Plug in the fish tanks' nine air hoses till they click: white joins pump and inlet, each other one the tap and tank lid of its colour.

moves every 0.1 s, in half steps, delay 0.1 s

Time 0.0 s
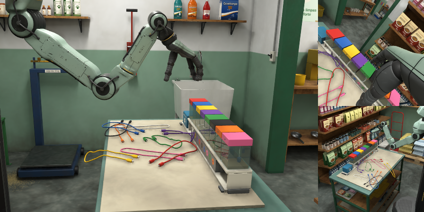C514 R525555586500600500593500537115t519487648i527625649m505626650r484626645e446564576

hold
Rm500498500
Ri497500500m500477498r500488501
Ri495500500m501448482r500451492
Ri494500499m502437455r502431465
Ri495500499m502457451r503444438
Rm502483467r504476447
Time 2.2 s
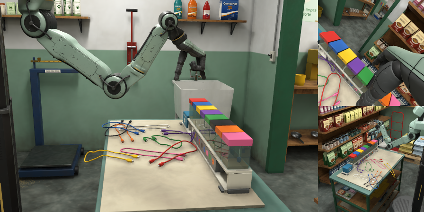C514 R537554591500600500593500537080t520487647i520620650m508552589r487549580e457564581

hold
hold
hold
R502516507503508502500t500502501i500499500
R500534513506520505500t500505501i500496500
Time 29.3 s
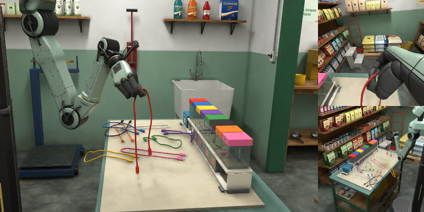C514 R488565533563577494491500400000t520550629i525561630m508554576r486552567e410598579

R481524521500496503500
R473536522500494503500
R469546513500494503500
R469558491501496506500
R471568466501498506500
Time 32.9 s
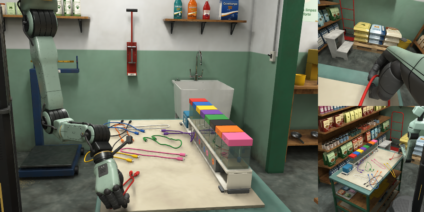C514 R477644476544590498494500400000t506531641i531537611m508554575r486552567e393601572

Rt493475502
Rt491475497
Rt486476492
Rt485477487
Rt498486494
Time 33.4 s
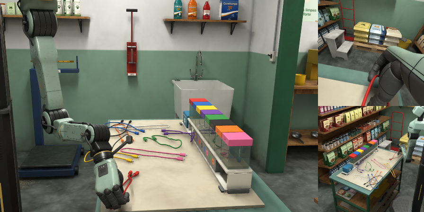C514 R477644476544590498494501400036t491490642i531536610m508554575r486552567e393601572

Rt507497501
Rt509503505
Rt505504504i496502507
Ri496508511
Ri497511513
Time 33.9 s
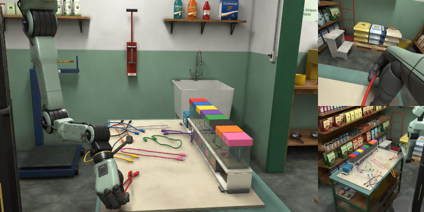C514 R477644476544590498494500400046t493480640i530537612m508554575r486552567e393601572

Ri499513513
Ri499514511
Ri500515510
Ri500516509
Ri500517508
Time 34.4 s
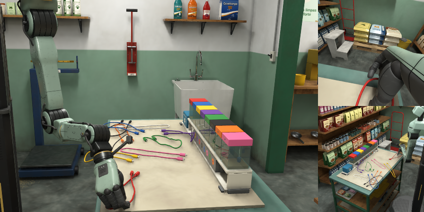C514 R477644476544590498494500400055t494481641i527558633m508554575r486552567e393601572

Ri500518507
Ri500518506
Ri500519504
Ri500520503
Ri501520501
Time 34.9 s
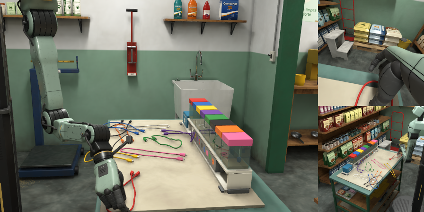C514 R477644476544590498494500400070t494482641i527587644m508554575r486552567e393601572

R500494500i501515501
R500470500i501510501
R500444500i500506501
R500434500i500506501
R500438500i500506501
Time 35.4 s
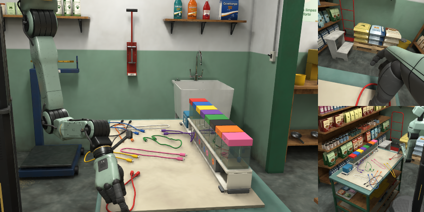C514 R477637476544590498494500400082t494482641i528611647m508554575r486552567e393601571

R500462500i500506500
Ri500506500
Ri500506500
Ri500506500
Ri500504500
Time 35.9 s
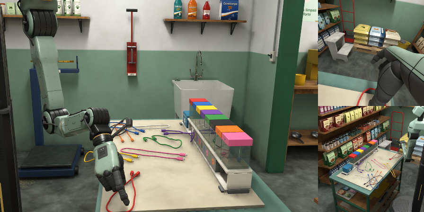C514 R477629476544590498494500400087t494482641i528622647m508554575r486552567e394601570

Rt506501502i498502500m500499503r500499503
Rt517503505i494498501m500498509r500499506
Rt522505506i493498501m500499508r500497510
Rt518504505i495496502m500499509r500497508
Ri497498501m499500507r500499506
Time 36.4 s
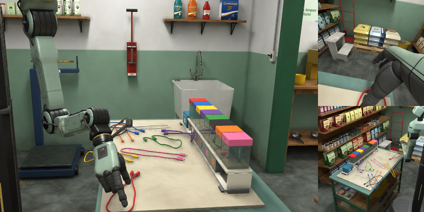C514 R477629476544590498494500400084t514485646i521624648m508553584r487549576e394601570

Ri499501500
Rt501500500
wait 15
R502500501t500502501i500499500
R508502509502502501500t500509501i500496501
R518508522505504504500t500512501i500494501
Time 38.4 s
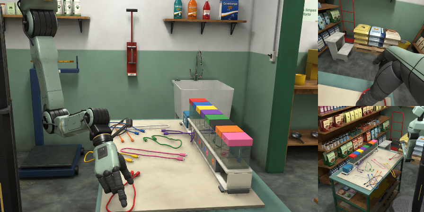C514 R477629476544590498494500400081t520487647i520623649m507552590r486549580e394601570

R535518546509508507500t500513501i500494500
R552526570514510508500t500511500i500494499
R564528587514514508500t500511500
R569530599512516510500t500509498
R567528608508516509500t500510491i500497499
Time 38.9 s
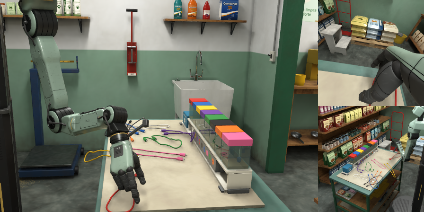C514 R488634491539592502485509402055t520507649i520609651m507552590r486549580e400600572

R563522610505514507500t501511484i499493500
R558516613503510505500t502509483i500490495
R554510618499508504500t502507489i500490489
R549506621498508503500t501507495i502491484
R543504622497506500500t500509499i502492486
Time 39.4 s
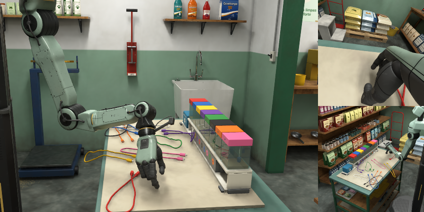C514 R505640522533594500472510405032t522523630i520597644m507552590r486549580e410598579

R537502624497504498500t500510500i502492492
R530502626497502498500t500504500i501491497
R522502626497502498500i501490500
R516502628495502496500t500500499i501490500
R510500628495500496500t500504500i501495500
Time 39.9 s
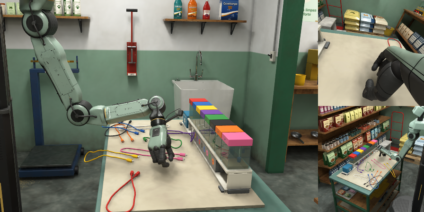C514 R514640557535594494467506406015t522533629i523582631m507552590r486549580e415597590

R506498630495498493500t500506500i501495500
R499498630493496492500t500503498i501493497m500500498r500500499
R491500626493496492500t500497500i500499500m501500500r500499500
R489500609493496492500t500499500i500500501r500500501
R490504587495496493500i500499500m500500501r500500501
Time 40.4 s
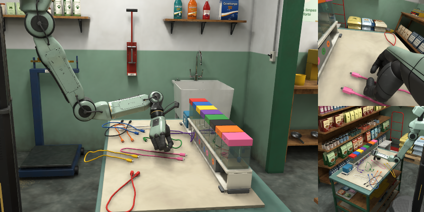C514 R515640593541590487468501405007t522537628i524573629m508552589r486548579e416596603

R493512553t501511495i502488494m500500498r500501498
R496518525501498498500t500501500i499500500m499500500r500500499
R499512507t500500501i500502501
R500504500i499506503m500500501r500500501
Rr500500501
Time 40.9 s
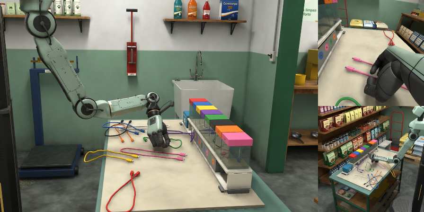C514 R513643606544588485470499405003t522540627i524571629m508552589r486549579e416595608

Rt500500501
R502500497
R521502486
R541506474500498500500
R549514468
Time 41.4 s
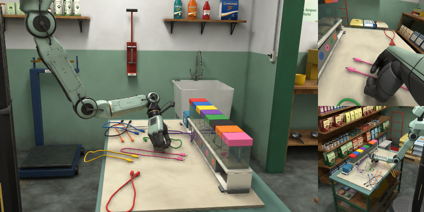C514 R515643605545588486470500405004t522539629i524573631m508552589r486548580e417594608

R546520468501498498500
R534526476
R522528485
R509526492
R501522498
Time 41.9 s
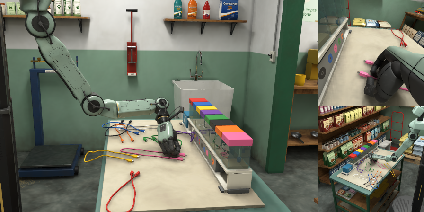C514 R526649598545588487471500404004t522539629i524573631m508552589r486548580e425591607

hold
R498514499
Rt499499501
Ri499501501
Rt499500501i499499501
R498512499t499504501i500496501
hold
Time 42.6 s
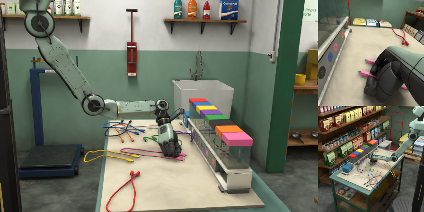C514 R527650597546588487472501404004t523540628i524573630m508552589r486549580e425590607

R499512502i501495500
R499512502t500504500i501495500
Rt499503500i500495500
Rt499503500i500495500
Rt499504500i500495500
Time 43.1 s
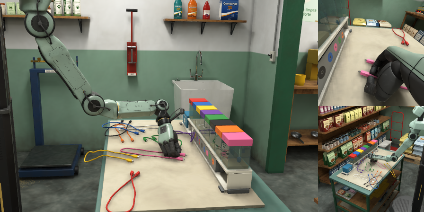C514 R526650598546588487472501404000t523543629i525568631m508552589r486549580e425591607

Rt500504498i501495497r500500499
Rt501515492i503486491m500500497r500500497
Rt503525484i505476483m500500496r500500496
Rt504527483i506474482m500500496r500500496
Rt503526484i505476483m500500496r500500497
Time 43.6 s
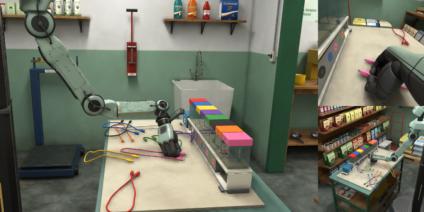C514 R527650598546588487472501404000t523545627i526565629m508552587r486549577e425591607

Rm500500496r500500497
R498508499m500500496r500501497
R498502499m500500496r500501497
R498492499m500500496r500501497
R498474499t504527483i506476482m500500497r500501497
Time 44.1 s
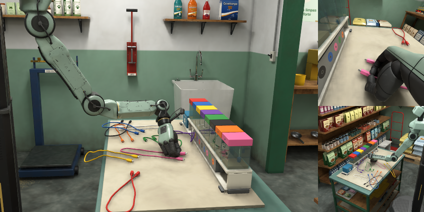C514 R527650598545588487472501404000t523546628i525564630m508552580r486549572e425591607

R498456499t503524486i505478485m500501497r500501497
R499452502t502520488i504481488m500501497r500501497
R500460500t502516491i503484491m500501497r500501497
R500478500t502514492i503486492m500501498r500501498
R500494500t501513493i502487492
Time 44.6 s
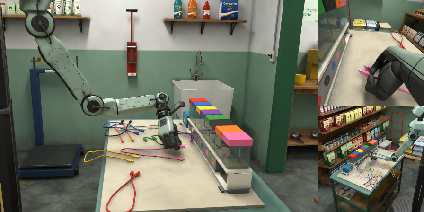C514 R526640597545588487472501404000t523546629i525564631m508553575r486551567e424591607

Rm500501501r500501501
Rm500500501
hold
R500498500
R504490498500498500500
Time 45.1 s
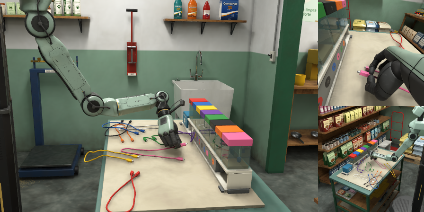C514 R526639597545588487472500404000t523546629i528564631m508554575r486552567e424591607

R511476493500496500500
R529458483502488497500
R551444472505478497500
R567432458506466499500
R575430448507456501500t501515492i500485491m500500501r500499500
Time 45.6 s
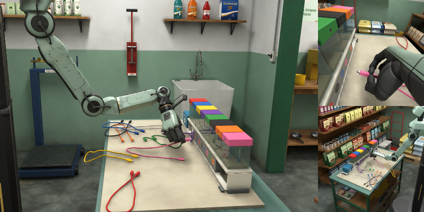C514 R533631594547588493481503402000t523546629i528564631m508554575r486552567e426591604

R565456442518452507500t502518490i501483489
R545494444530456511500t503521488i502480487
R512546453534478509500t504523485i505478484
R482592465529500508500t505526483i506476482
R472600478525512507500t505528481i506474480
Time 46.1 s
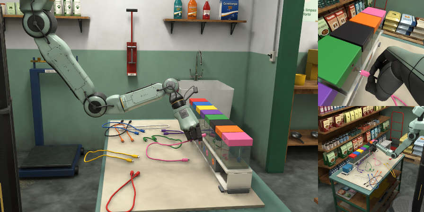C514 R546625581538588527515523404000t522546629i525564631m508554576r486552567e432588592

R480580487519514505500
R498548493510510503500
R512522497505504504500i506474480
R513504500
R504500501500500500500t505525484i505477483m500500499r500501500
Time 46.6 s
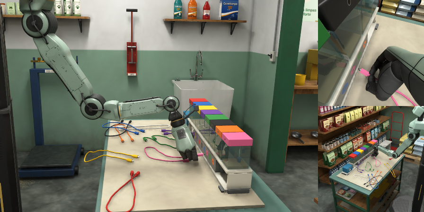C514 R544643578537585537506538408000t521547628i525563631m508554576r486552567e431589588

Rt504521487i504480486m500501497r500501498
Rt503517490i503483489
R500498500t503514493i503486492m500500499
R501496508t503514492m500499501r500500501
R500494516
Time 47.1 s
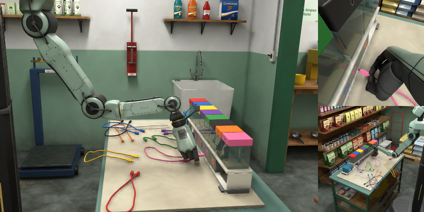C514 R544643578537585537506538408000t521546629i525563631m508555573r486552565e432589588

hold
hold
hold
hold
R504500501
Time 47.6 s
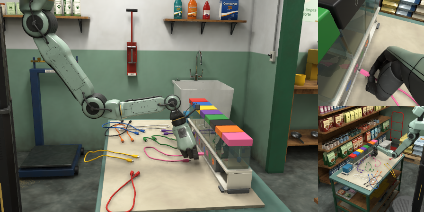C514 R544642580537585537506538408000t521546629i525564631m508554574r486552566e432589589

R510498500
R513498500
R511498499
R508496499t503516491i503485490m500500501r500499501
Rt504519489i504482488
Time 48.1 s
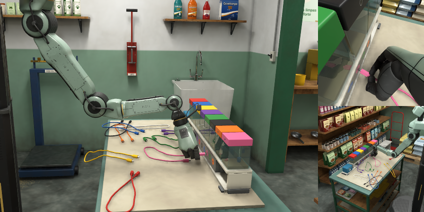C514 R546642580536585537506538408000t521546629i525564631m508554574r486552567e433587589

Rt505521487i505480486m500500501
Rt505524485i505477483
Rt506526483i506475481
Rt506529480i506473478
R498498499
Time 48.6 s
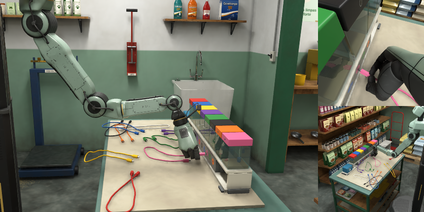C514 R546642580536585537506538408000t521546629i525564631m508554575r486551567e433587589

R488498498
R484500500t506527481i506475480
R487500500t505523485i505478484m500501499r500501499
R493500499t504520488i504481487m500501497r500501498
Rt503516491i503485490m500501498r500501498
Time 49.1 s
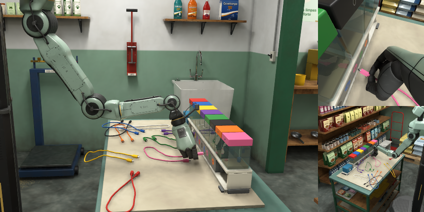C514 R543642580537585537506538408000t521547629i525563631m508554575r486552567e431589589

Rt503514492i503486491
Rm500499502r500500501
hold
R500498500
R504496501
